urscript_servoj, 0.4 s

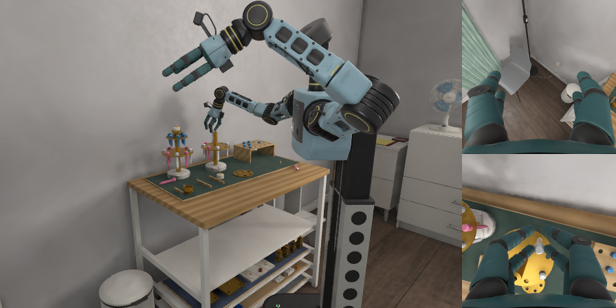R joints 27 64 3 74 51 -92 107, 485 -630 227, 30 -19 -94, -56 -83 -1, 13, tips 18 -14 131, 19 15 131, -19 16 132, -19 -15 131. L joints 26 105 14 105 -81 70 -70, 484 428 567, 84 0 -54, 0 -100 0, 112, tips 19 66 131, 19 -66 131, -19 -66 131, -19 66 131. Torso joints 736. Base. Camera 357 1202 606, 1 -96 -28, -100 -1 0
servoj([0.4781, 1.1223, 0.0532, 1.2980, 0.8975, -1.6097, 1.8616]) # right
rq_move(226) # right
set_thumb([0.018, -0.014, 0.131]) # right
set_index([0.019, 0.015, 0.131]) # right
set_middle([-0.019, 0.016, 0.132]) # right
set_ring([-0.019, -0.015, 0.131]) # right
servoj([0.4514, 1.8355, 0.2525, 1.8341, -1.4193, 1.2184, -1.2295]) # left
rq_move(0) # left
set_thumb([0.019, 0.066, 0.131]) # left
set_index([0.019, -0.066, 0.131]) # left
set_middle([-0.019, -0.066, 0.131]) # left
set_ring([-0.019, 0.066, 0.131]) # left
set_torso([0.736])
set_base([0.000, 0.000, 0.0000])

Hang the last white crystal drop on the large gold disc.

servoj([0.3394, 1.0650, 0.0901, 1.2828, 0.8707, -1.4822, 1.8592]) # right
rq_move(198) # right
set_thumb([0.018, -0.023, 0.131]) # right
set_index([0.019, 0.023, 0.131]) # right
set_middle([-0.019, 0.014, 0.128]) # right
set_ring([-0.019, -0.014, 0.129]) # right
servoj([0.4523, 1.8350, 0.2518, 1.8347, -1.4206, 1.2189, -1.2296]) # left
set_base([0.000, 0.000, 0.0001])
